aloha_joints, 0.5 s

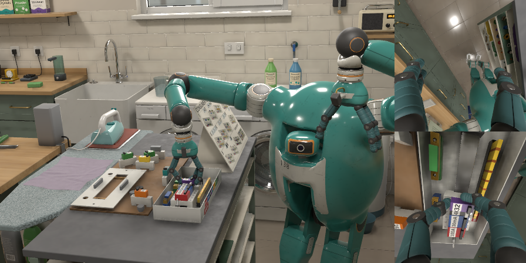R joints 80 88 -71 122 99 -80 -80, 370 -301 967, -2 4 -100, -67 74 4, 26, tips 0 -25 145, 12 8 142, -12 29 147. L joints 119 81 -72 92 -62 114 -46, 406 305 1249, 0 0 -100, 0 -100 0, 126, tips 0 75 145, 12 -74 147, -12 -74 147. Torso joints 481. Base. Camera 1467 837 1647, -68 -67 -30, -69 72 -5
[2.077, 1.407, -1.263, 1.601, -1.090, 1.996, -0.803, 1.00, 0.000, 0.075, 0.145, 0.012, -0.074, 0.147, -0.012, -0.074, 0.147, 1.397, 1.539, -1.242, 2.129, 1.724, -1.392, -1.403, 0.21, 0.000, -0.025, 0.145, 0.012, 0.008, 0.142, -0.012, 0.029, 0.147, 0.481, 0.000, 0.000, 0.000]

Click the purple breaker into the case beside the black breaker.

[2.077, 1.405, -1.263, 1.598, -1.091, 1.996, -0.804, 1.00, 0.000, 0.075, 0.145, 0.012, -0.074, 0.147, -0.012, -0.074, 0.147, 1.376, 1.525, -1.252, 2.123, 1.698, -1.371, -1.402, 0.09, 0.000, -0.009, 0.139, 0.012, 0.009, 0.142, -0.012, 0.005, 0.140, 0.481, 0.000, 0.000, 0.000]
